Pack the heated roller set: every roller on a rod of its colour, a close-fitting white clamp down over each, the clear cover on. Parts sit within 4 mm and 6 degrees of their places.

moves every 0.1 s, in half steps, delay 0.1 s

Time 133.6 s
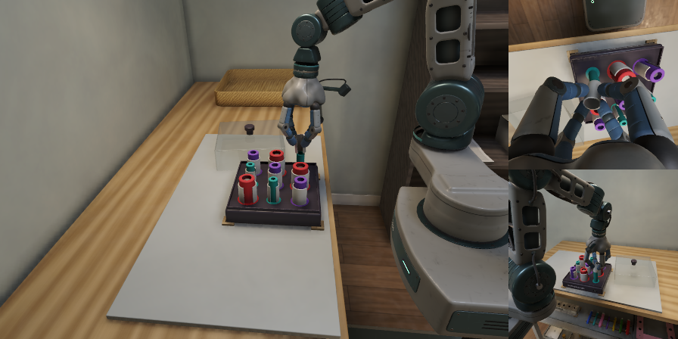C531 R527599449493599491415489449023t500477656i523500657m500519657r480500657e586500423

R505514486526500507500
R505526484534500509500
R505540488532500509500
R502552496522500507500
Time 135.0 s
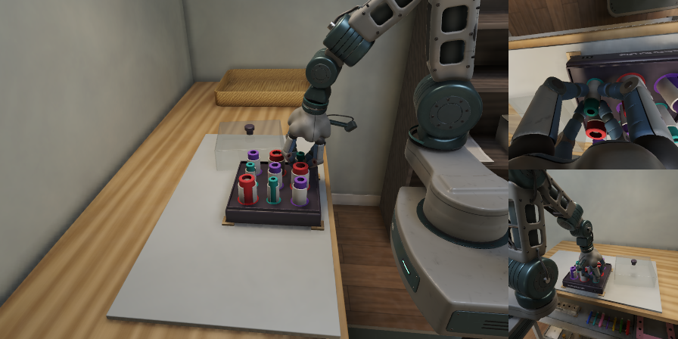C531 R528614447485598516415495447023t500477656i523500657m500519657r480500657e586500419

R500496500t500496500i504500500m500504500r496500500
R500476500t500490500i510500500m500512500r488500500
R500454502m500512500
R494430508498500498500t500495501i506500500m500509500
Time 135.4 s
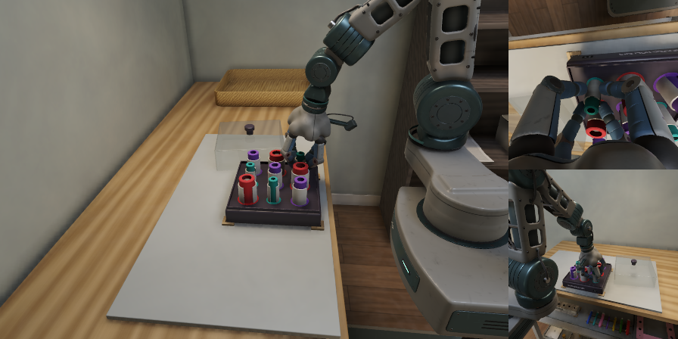C531 R527612447485598516415495447033t500472657i528500657m500525657r475500658e587499418

R487418519496500496500i502500500
R470432545494500496500m500501500r499500500e491502514
R455456568494500494500e453508534
R446480584492500492500
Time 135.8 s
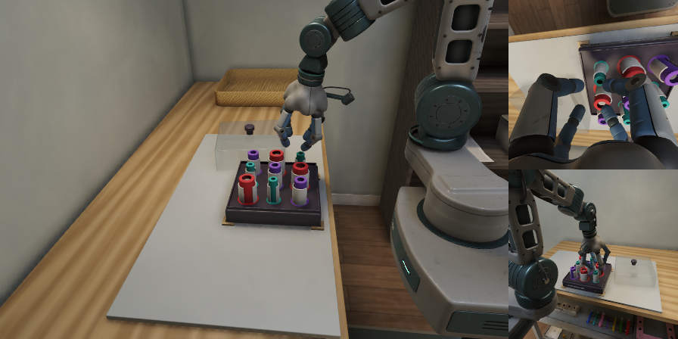C531 R524597451487598513415496447047t500467658i533500658m500533657r467500658e591499417

R440494588492500494500
R440504588494500494500
R444508586494500494500
R442512584494500494500
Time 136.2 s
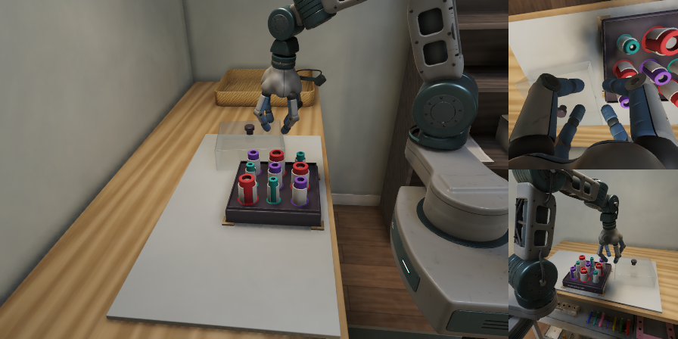C531 R512595469492599508415498447047t500467658i533500658m500533657r467500658e574503428

R442516586494502496500
R442520586496502496500
R447524580496500496500
R457528562496500496500
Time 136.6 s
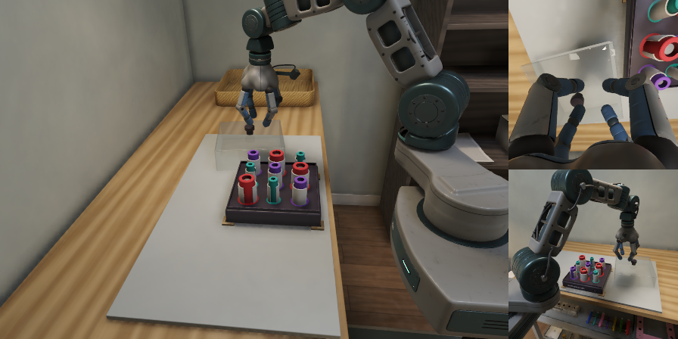C531 R500598486497600502415499448047t500467658i533500658m500533657r467500658e556513441

R470526543498500498500
R485514521
R494504508502500500500
hold
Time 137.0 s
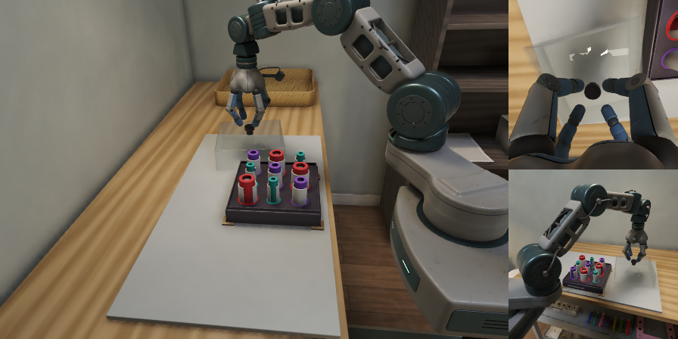C531 R494603496500600499415500448047t500467658i533500658m500533657r467500658e547523449

hold
R500500498
R500508498t500506500i495500500m500495500r506500500
R500524500
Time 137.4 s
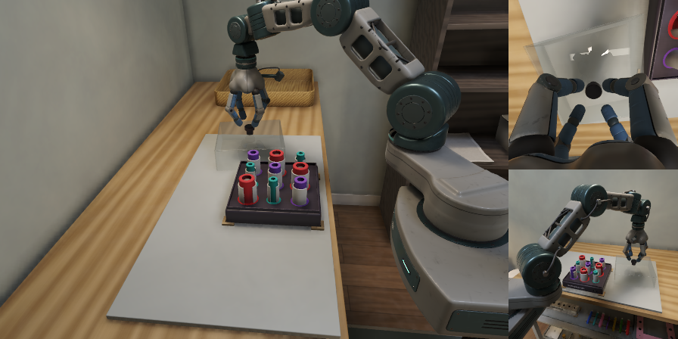C531 R494603496500600500415500448047t500467658i533500658m500533657r467500658e546523449

R500534500t500506500i495500500m500495500r506500500
R500534500t500506500i495500500m500495500r506500500
R500524500t500506500i495500500m500495500r506500500
R500512500t500506500i495500500m500495500r506500500
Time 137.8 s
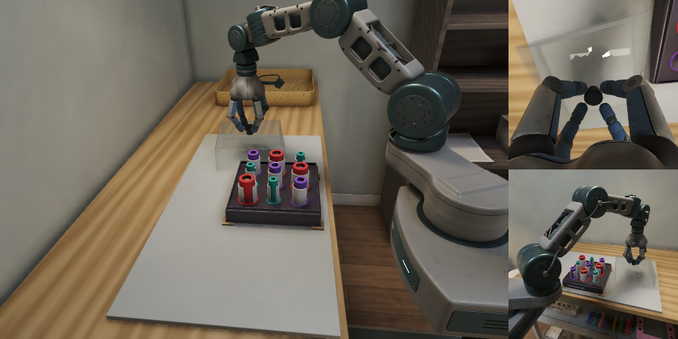C531 R494609496500600500415500448034t500474658i528500658m500528657r473500658e545525449

Rt500500499i495500500m500495500r506500500
Rt500503499i497500499m500497499r503500499
Rt500507497i492500496m500492496r509500496
Rt500511495i486500493m500487493r514500492
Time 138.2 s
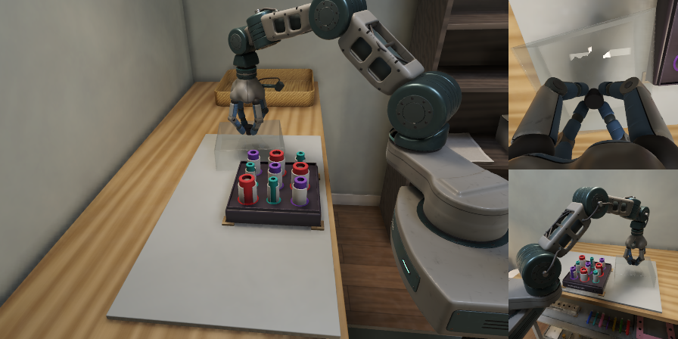C531 R493610496500600500415500448029t500477658i525500658m500525658r477500658e545525450

Rt500511495i484500493m500484493r516500492
hold
Ri485500493m500485493
hold
R500488500
R500464500
R500434500
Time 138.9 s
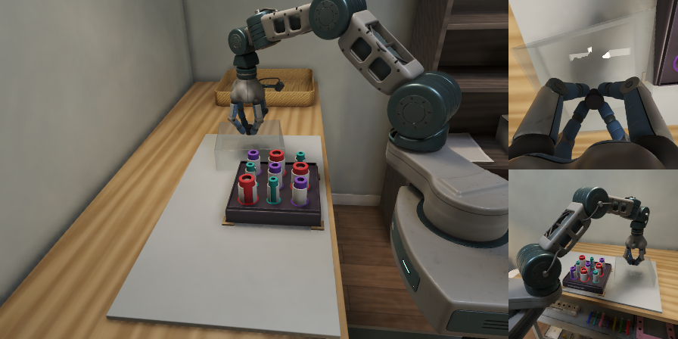C531 R494610496500600500415500448026t500479657i524500657m500524657r478500657e545525450

R500408498e510482490
R503402486500502500500
R510406464500504502500
R515422439502504502500
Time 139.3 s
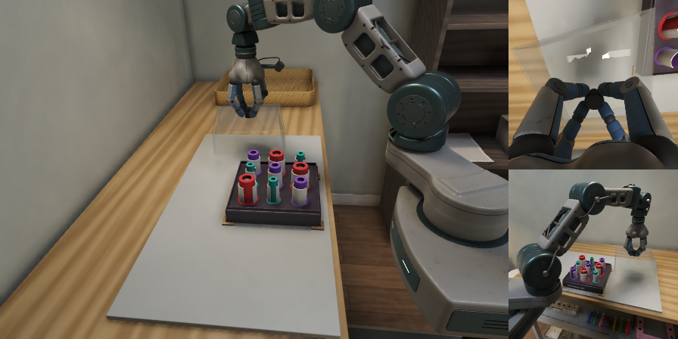C531 R494594495500600500414500448026t500479657i524500657m500524657r479500657e548520447

R521440419502506502500
R524458409502506500500
R524472403500506500500
R524480399500506502500
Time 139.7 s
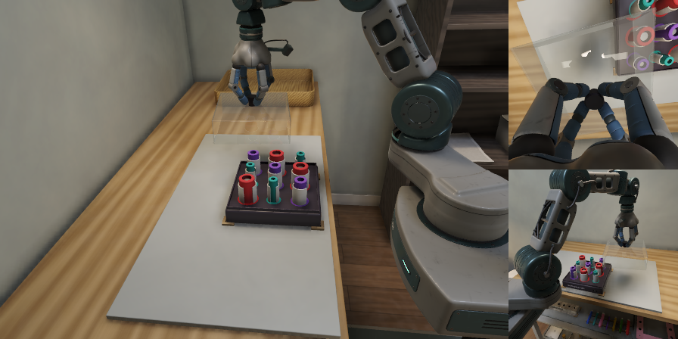C531 R498581480498600502413499451026t500479657i524500657m500524657r478500657e557509436

R526488397500504502500
R526492397502504500500
R524498397502506500500
R524504399500506502500
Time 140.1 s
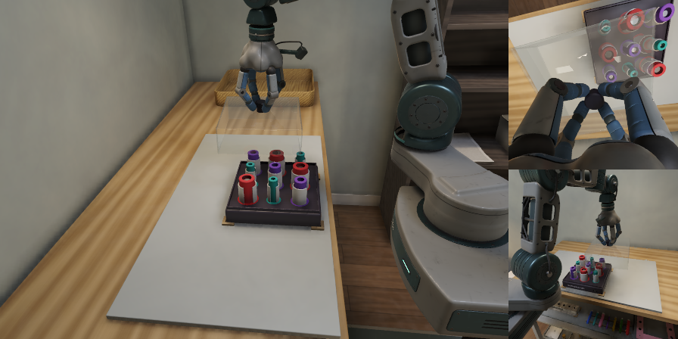C531 R504578459497600504411499455026t500479657i524500657m500524657r478500657e569501424

R526508399500506502500
R522514413
R515518433500502500500
R508528460
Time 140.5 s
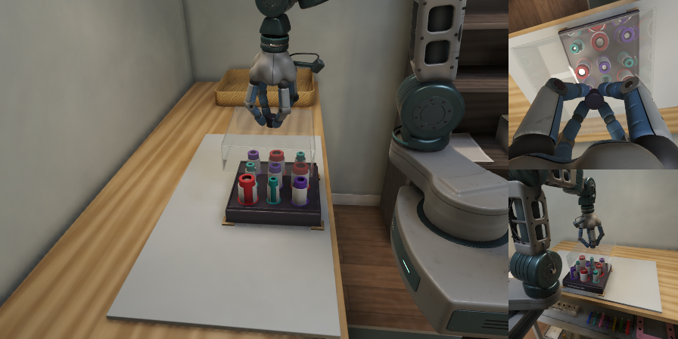C531 R509580439495600506409498458026t500479657i524500657m500524657r478500657e580499416

R505540484
R500548496
R500550500e486506511
R500542500
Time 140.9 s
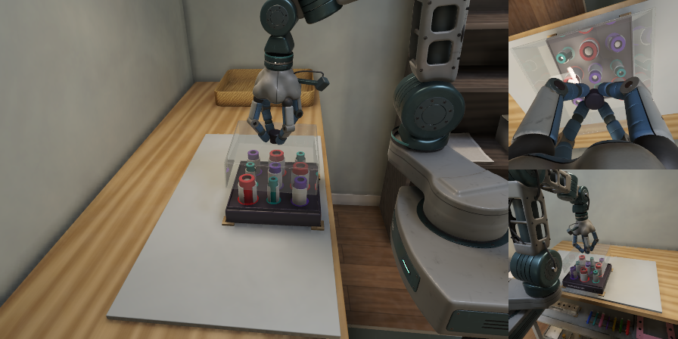C531 R510588433496600506409498459026t500479657i524500657m500524657r478500657e580499416

R502528500
R500514500
hold
hold
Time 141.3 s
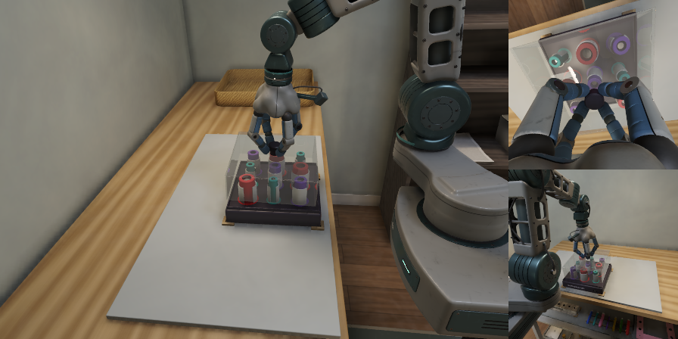C531 R510595433496600506409498459026t500479657i524500657m500524657r478500657e577499417

hold
hold
R500506500500504500500
R500514498
R504512494
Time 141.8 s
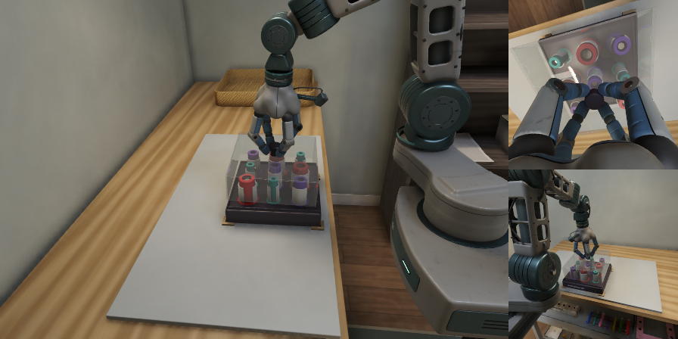C531 R510596433496600506408498460026t500479657i524500657m500524657r478500657e577500417

R506506490498500498500
R504506494496502496500
R498512504492500494500
R494514510492500496500
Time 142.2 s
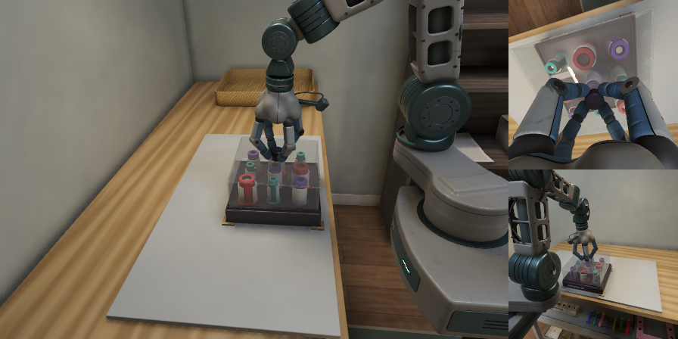C531 R511598432497600504408499461026t500479657i524500657m500524657r479500657e576500417

R494512508494500498500t500509496i484500493m501484493
hold
hold
R500500500m501485493
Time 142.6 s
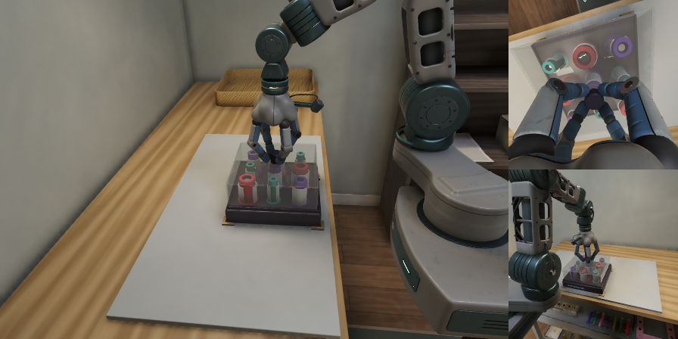C531 R510601433500600500408500461026t500478657i524500657m500524657r478500657e572501419

Rm501485493
Rm501485493
Rt500505498i492500497m501492497r508500497
Rt500499500i499500500m500499500r499500500
R500498500t500498500i502500500m500502500r498500500
Rt500496500i504500500m500504500r496500500
R500488500t500489499i510500499m500510499r489500499
R500466500t500478500i522500500m500522500r478500500
R504438506t500470500i531500500m500531500r469500500
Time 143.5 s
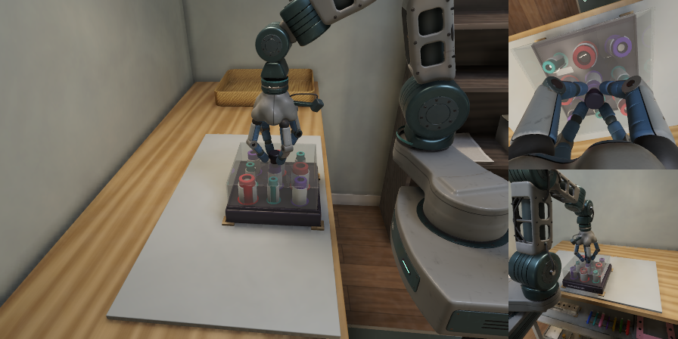C531 R510600433500600500408500461037t500473657i529500658m500529657r473500658e573501419

R511412514500500498500t500465500i536500500m500537500r464500500
R519400527t500463500i538500500m500539500r461500500
R528400539t500463500i534500500m500536500r460500499
R534414545t500477500i523500500m500525499r472500499
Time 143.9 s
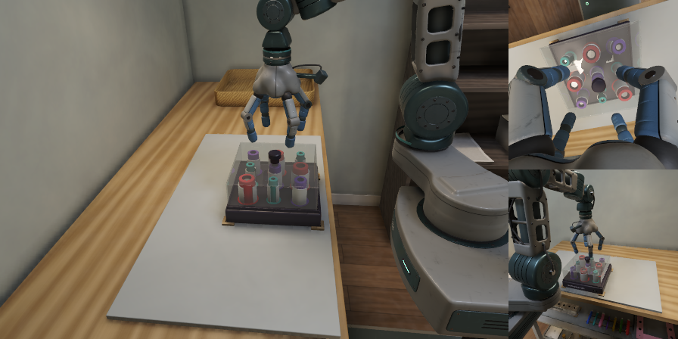C531 R512583436500600500408500461117t500432658i567500658m500568658r435500659e580499417

R534434545t500487499i515500499m500514499
R525458533
R511482516
hold
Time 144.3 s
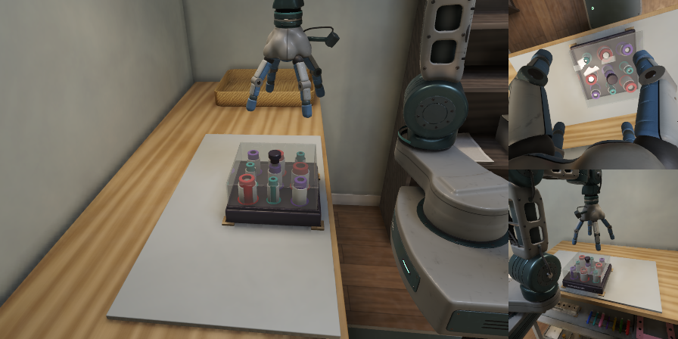C531 R519568445500600500408500461160t500407658i592500658m500593658r407500658e585499417

hold
hold
hold
hold
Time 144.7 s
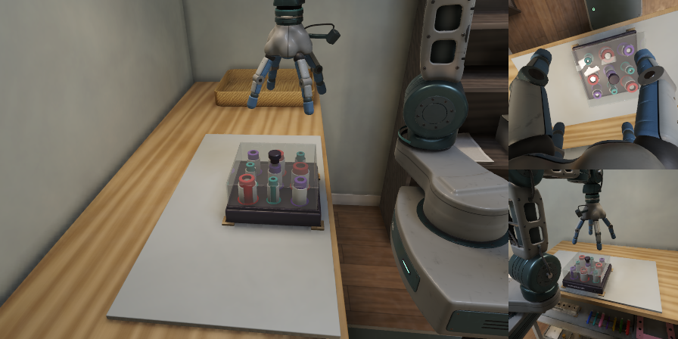C531 R519568446500600500408500461160t500406657i593500658m500594658r406500657e585499417

hold
hold
hold
hold
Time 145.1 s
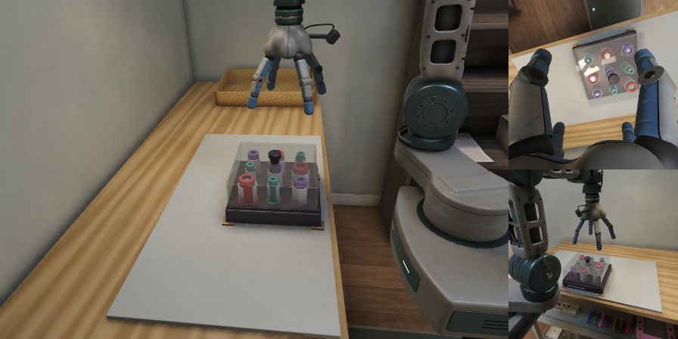C531 R519568446500600500408501461160t500406657i593500658m500594658r406500657e585499417

hold
hold
hold
hold
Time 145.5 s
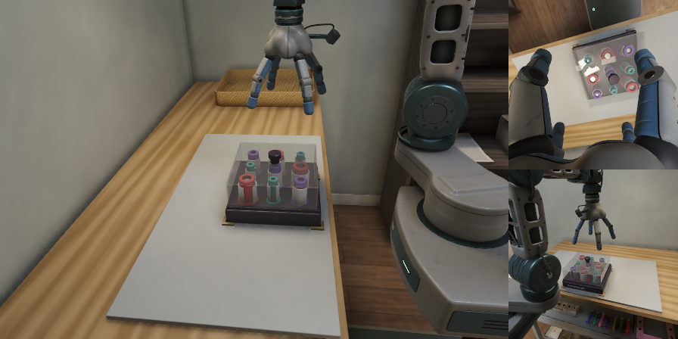C531 R519568446500600500408501461160t500406657i593500658m500594658r406500657e585499417

done
